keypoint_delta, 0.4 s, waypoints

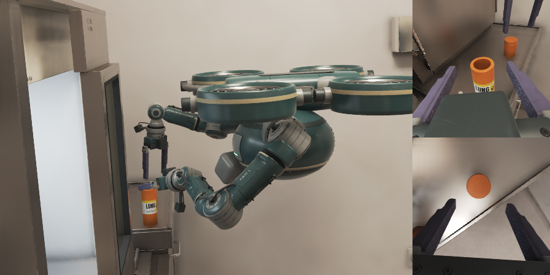R -211 485 2030, -9 99 8, 64 0 77, 80. L -190 464 1780, -54 27 80, 83 0 56, 80. Camera 605, -1 18 98, 100 5 0

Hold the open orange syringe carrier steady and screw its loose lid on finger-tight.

R495506503 L497506504489500492512500508
